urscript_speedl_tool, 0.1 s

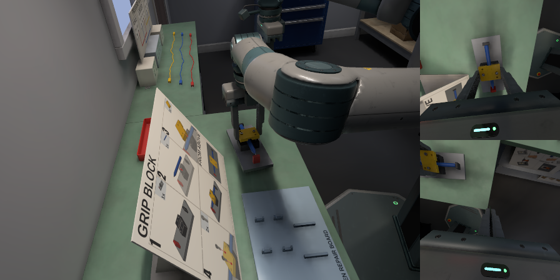R 158 446 898, 0 100 0, -11 0 99, 3. L 66 530 665, 0 100 0, 98 0 20, 59. Base. Camera 597, -6 64 77, 100 9 0

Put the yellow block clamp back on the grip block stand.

speedl(in_tool([0.000, 0.000, 0.000, 0.00, 0.00, 0.00]), a=5) # right
rq_move(254) # right
speedl(in_tool([0.004, -0.001, 0.013, 0.00, 0.00, 0.00]), a=5) # left
rq_move(157) # left
set_base([0.000, 0.000, 0.00])
